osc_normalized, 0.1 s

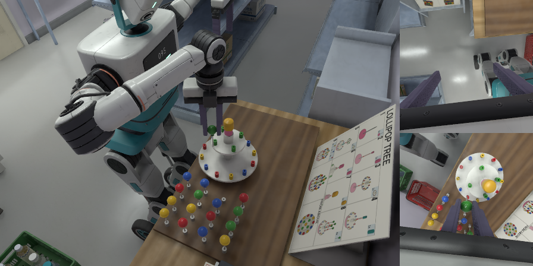R 392 -182 243, 1 0 -100, 93 36 0, 26. L 250 300 259, 0 0 -100, 0 -100 0, 128. Base. Camera 612 -690 823, -31 61 -73, 92 40 -6

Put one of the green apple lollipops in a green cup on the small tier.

[-0.028, 0.119, 0.058, 0.005, -0.002, -0.052, 0.69, 0.000, 0.000, 0.000, 0.000, 0.000, 0.000, -1.00, 0.000, 0.000, 0.000]
